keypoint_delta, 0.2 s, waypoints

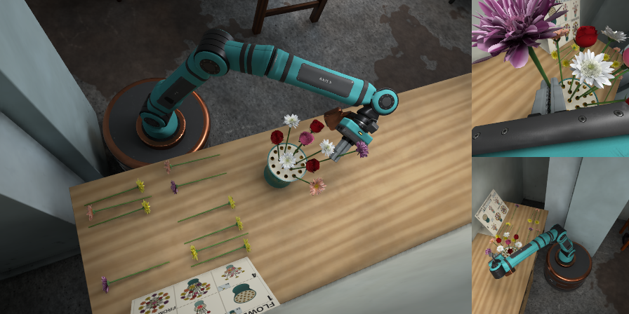R 427 890 368, -54 50 -67, -83 -42 36, 4. Base. Camera 1968, 10 92 37, 99 -11 0

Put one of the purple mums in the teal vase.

R495513507500499499493494502 B500500500
